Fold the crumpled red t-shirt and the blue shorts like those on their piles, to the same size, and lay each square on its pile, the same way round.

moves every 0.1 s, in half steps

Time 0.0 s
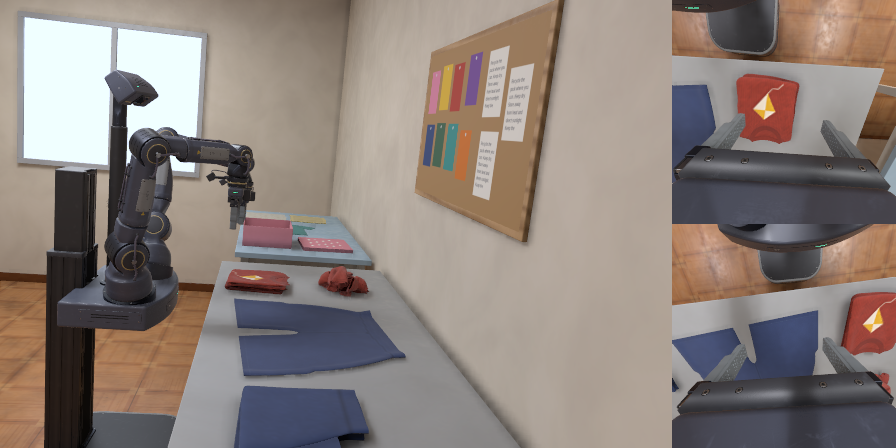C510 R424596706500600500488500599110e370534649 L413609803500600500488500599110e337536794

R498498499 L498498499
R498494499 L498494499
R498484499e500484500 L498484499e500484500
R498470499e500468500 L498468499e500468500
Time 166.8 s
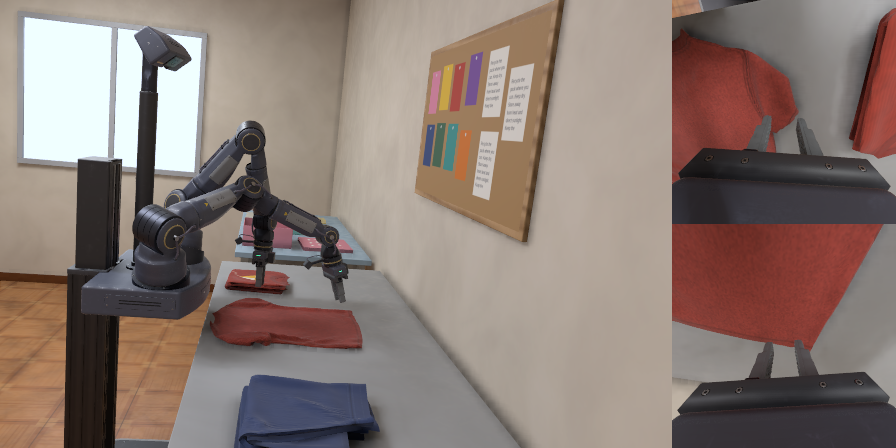C510 R519654718530595503462509592030e433565690 L444653735500600494504506600036e431522711

R532520570505520491500 L475520507499476502500e518510529
R529518562505516494500 L476518506500478500500e516512524
R524514552505512494500 L482516503500484500500e512510526
R517510538504510495500 L486512501500488500500e507506525
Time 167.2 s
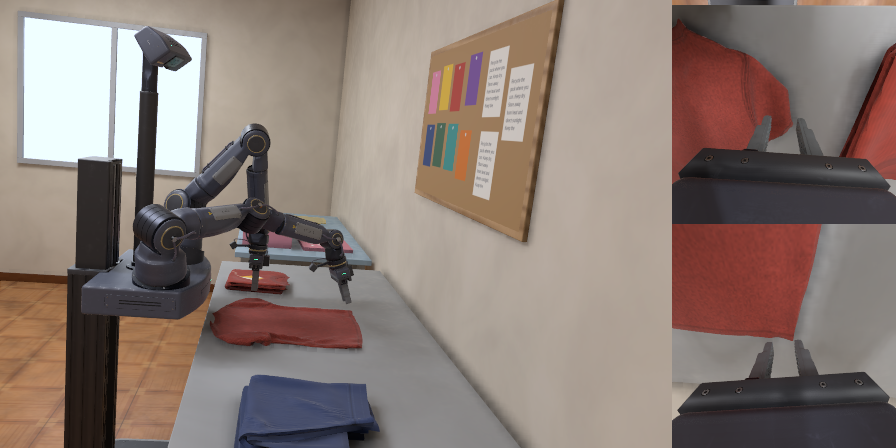C510 R525658731534594502473508596030e440582688 L440657736501600494490506599036e433523718

R509504521503506497500 L492504501e505506512
L496500499500498500500
hold
R497496500
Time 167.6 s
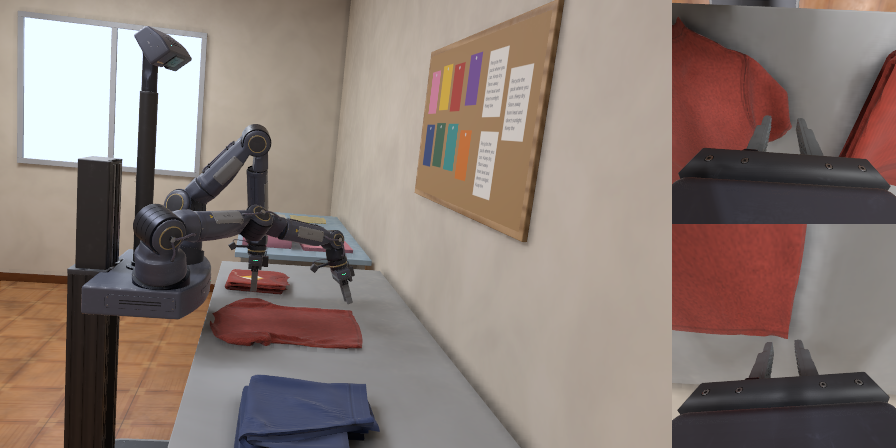C510 R526659732535594502475507596030e443587686 L439658737501600493488507599036e434524720

hold
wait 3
R498496496
R497496495
R497496495
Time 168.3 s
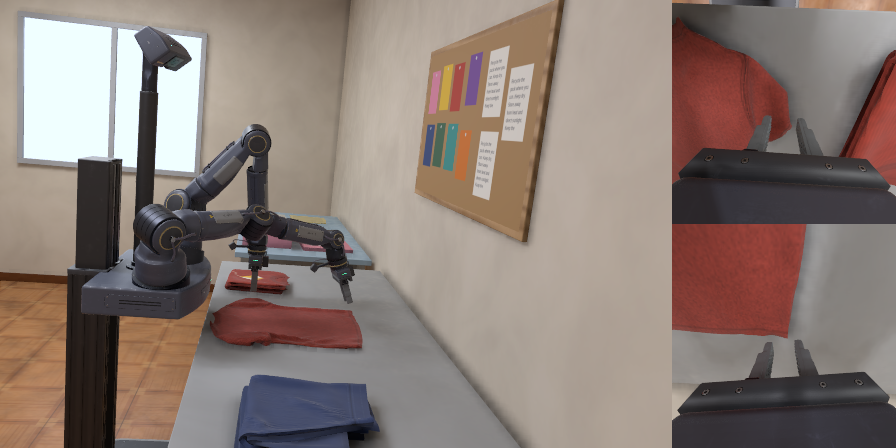C510 R525659732535594502474507596030e443587686 L440658737501600493488507599036e434524720

hold
hold
hold
R498508496 L500510497
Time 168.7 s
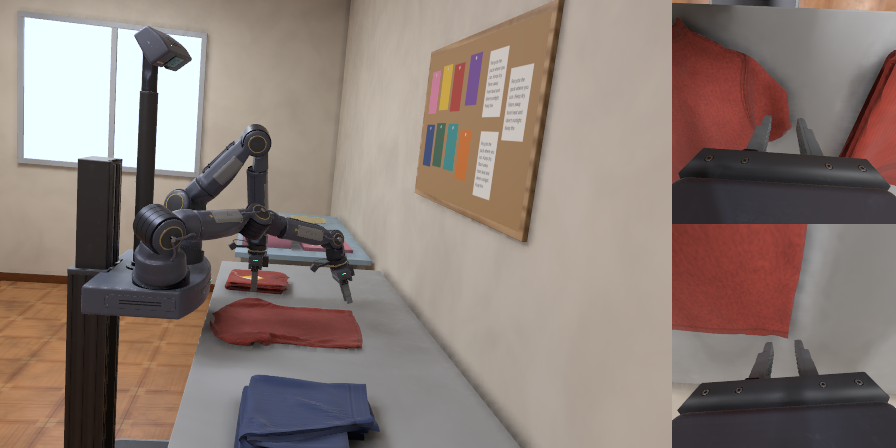C510 R525659732535594502474507596030e443586686 L440658737501600493488507599036e434524720

R498518496 L500522497
R498524496 L501526496
R497522497 L501526496
R497522497 L500526494
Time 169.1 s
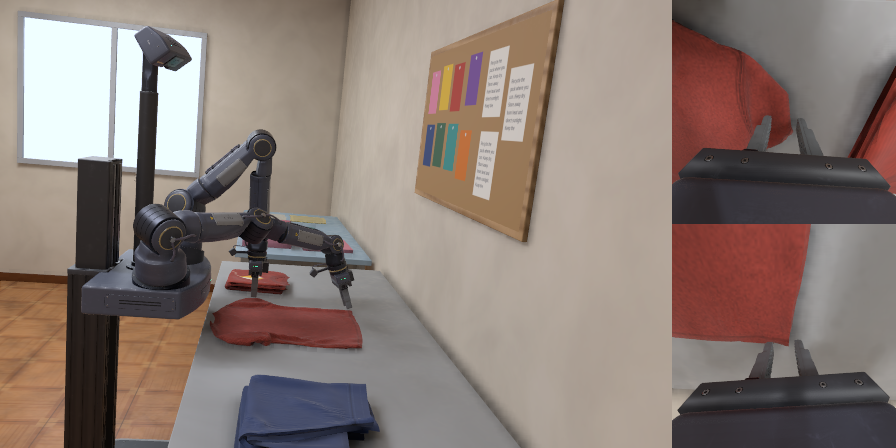C510 R525664732535594502474507596030e443590685 L440664736501600494488507599036e438527725

R498522496 L500526497e517522536
R500522494 L500526497e518524529
R498520496 L500524497e517524523
R497512497 L498514496e512516513
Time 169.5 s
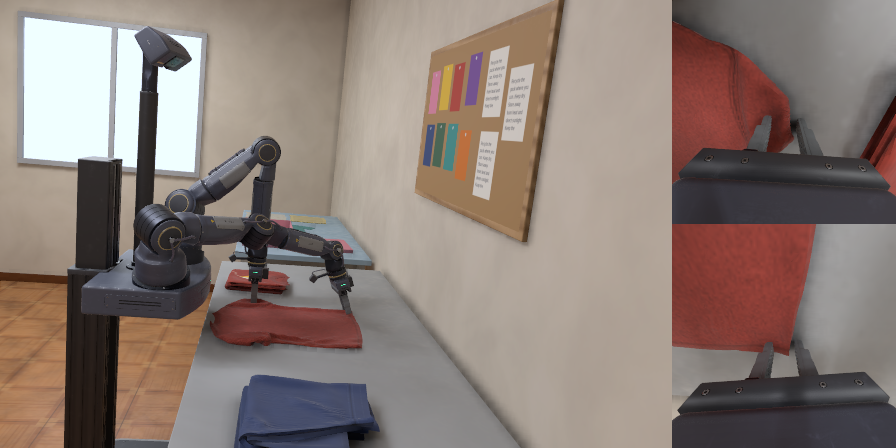C510 R526669732535594502474507596030e445594684 L441669736501600494488507599036e441532732

Le506506505
hold
hold
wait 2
L497500497
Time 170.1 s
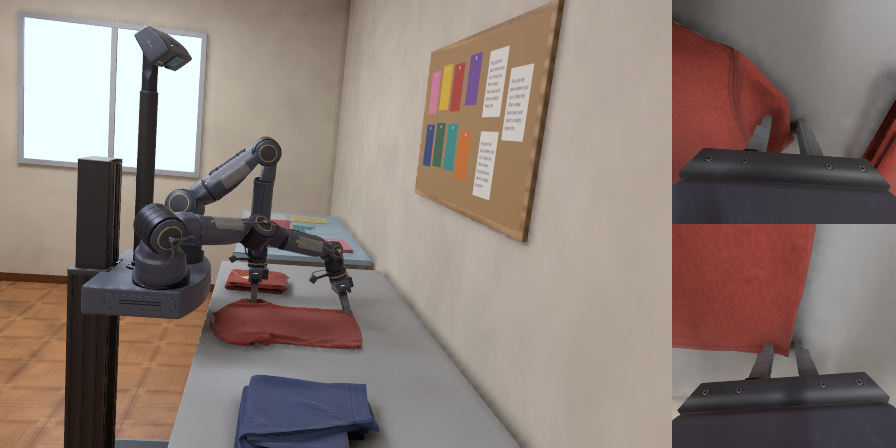C510 R526669732535594502474507596030e445595683 L440669736501600493488507599036e441533733

hold
hold
R497498495500500500495 L498500493500500500494
R499498492500500500490 L498500490500500500488
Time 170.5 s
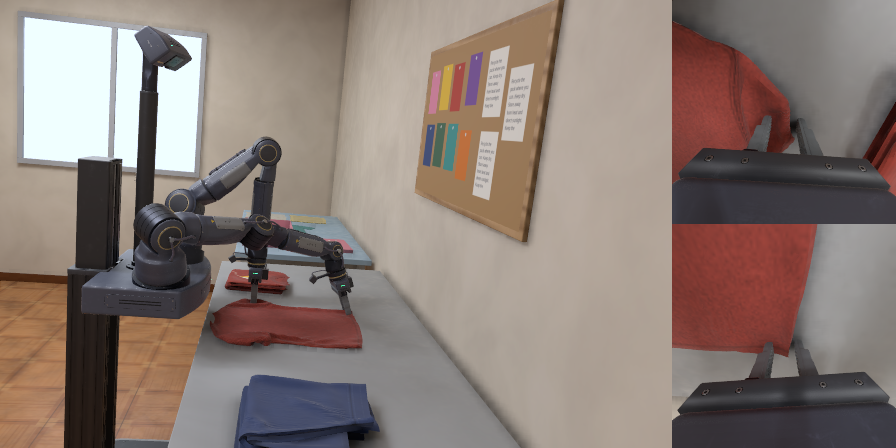C510 R526669731535594502474507596029e445594684 L440669735501600493488507599036e442533733

R499496492 L498500490
R499496492501500498493 L499500492500500500489
R499498492 L499500492
R499498492500500500492 L499500492500500500493
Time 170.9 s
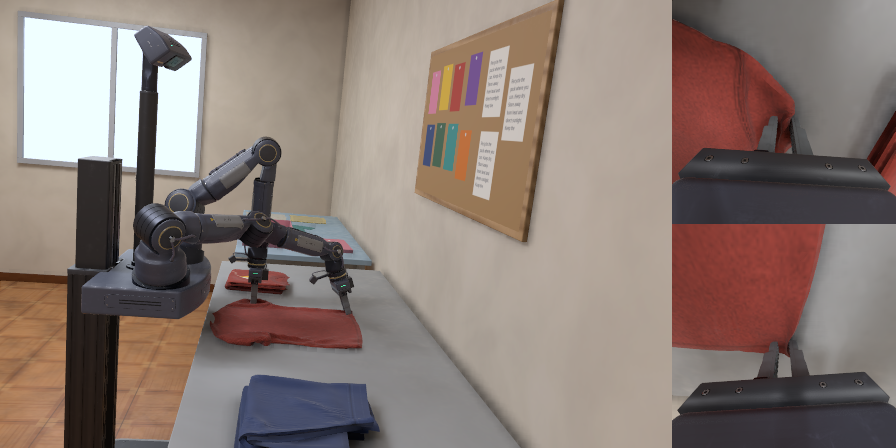C510 R526669730535594502474507596009e444592685 L441669734501600493488507599013e442533732

R498498490500500500492 L498500490
R498498490500500500495 L498500490501500498494
R499498492 L498500490501500498494
R501498490 L499500492500500500500
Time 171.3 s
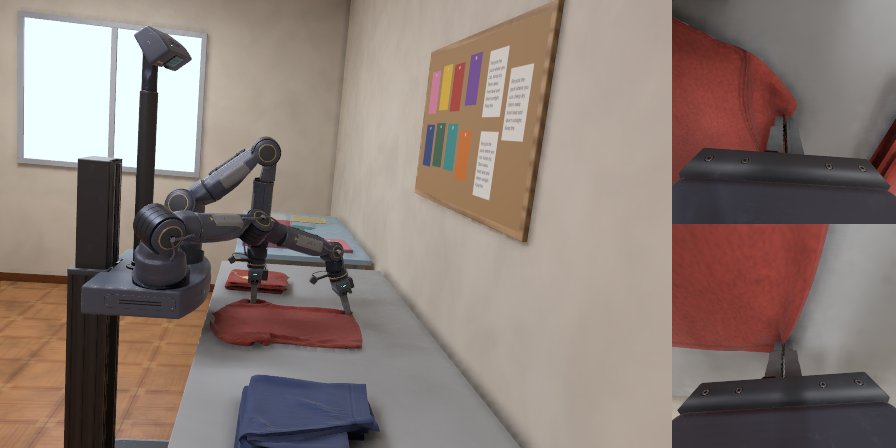C510 R526669729535594502474507596003e443591685 L441669732501600493488507599003e442532730

hold
hold
hold
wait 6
Le498502509
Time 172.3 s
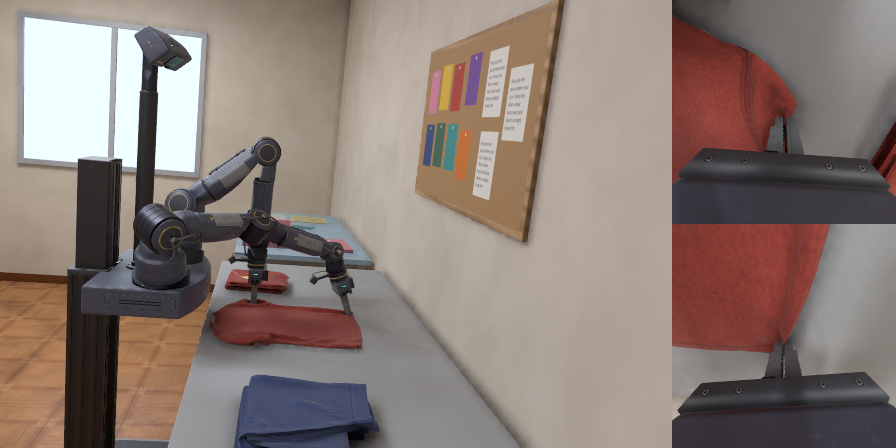C510 R526669728535594502474507596003e443591686 L441669732501600493488507599003e442532731

Le494502532
Le490502545
Le492502540
L497498497e492502533
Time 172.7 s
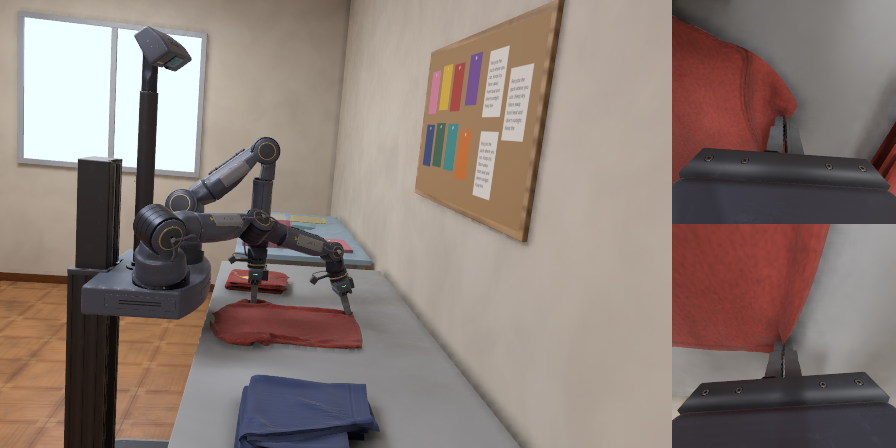C510 R526669729535594502474507596003e443591686 L441669732501600493488507599003e440532738

R498492496503502500500 L495492493e482498548
R498486496504502501500 L498482493503500500500e469492563
R498480496506502502500 L498470493504500501500
R498476493507504501500 L499462489506500500500
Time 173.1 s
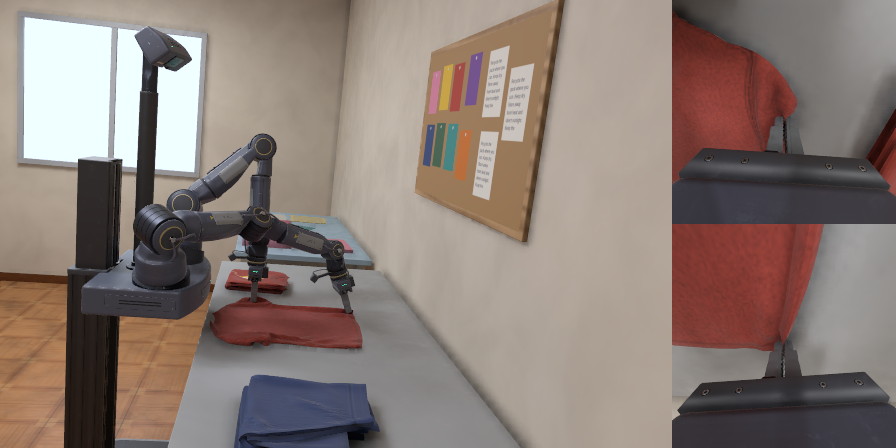C510 R526667728534594504476505597003e443588686 L441666731501600495488505599003e434530749

R499474489510504501500 L499460483506500500500
R501472487511504502500 L497458479507500501500
R501476487510504504500e496474499 L498462477507500501500
R501478487509504502500 L500466476507500501500
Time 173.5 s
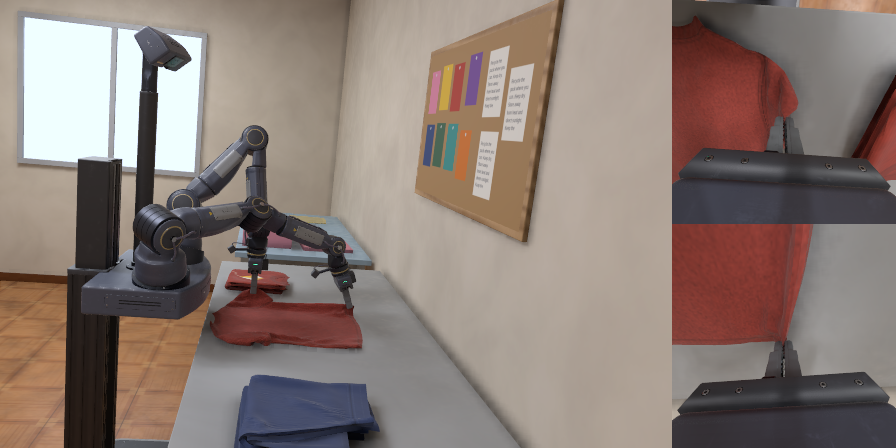C510 R527662726533594510479497598003e441580687 L441657728500600499488501599003e427525749

R500478484509502502500 L501470472
R500478484509500502500 L502470464504500501500
R500480482510500501500 L503470460506500500500
R501482480510500501500 L504472459507500501500
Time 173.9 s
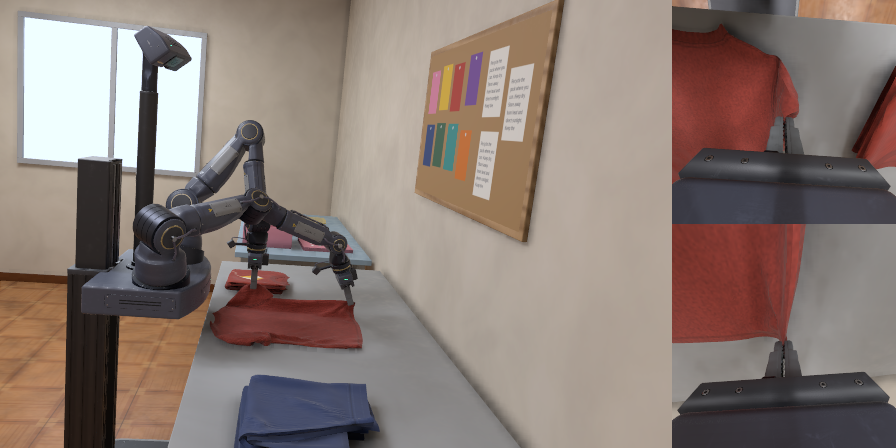C510 R527658723532593516479491597003e441573686 L442651721500600503488497599003e424521746

R500484479510500504500 L503476457507500501500
R501488477510500504500 L502482454
R503490479509500502500 L504488453504500501500
R503494479509500502500 L504492456507500501500
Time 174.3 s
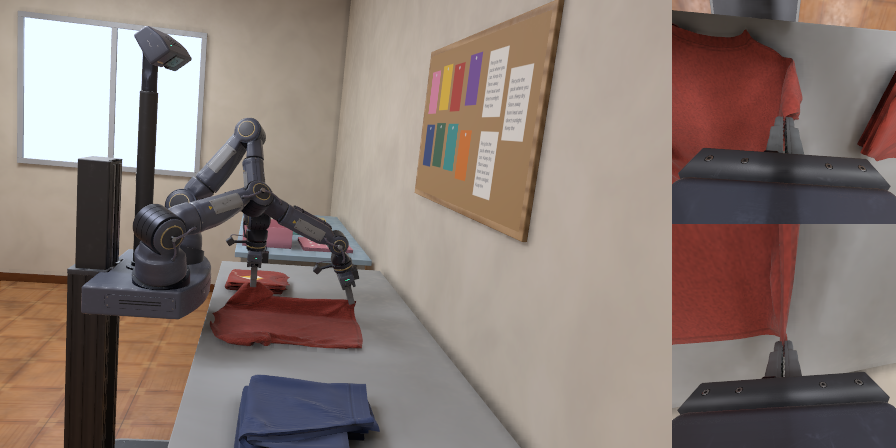C510 R528655719530593522480484597003e442567683 L442647712499600507488493599003e425520741

R500498479509500502500 L504498456507500501500
R500502476510500501500 L505506454506500500500
R500504479510500501500 L504512453504500501500e528512450
R500508479511500502500 L504514453506500500500e527514447
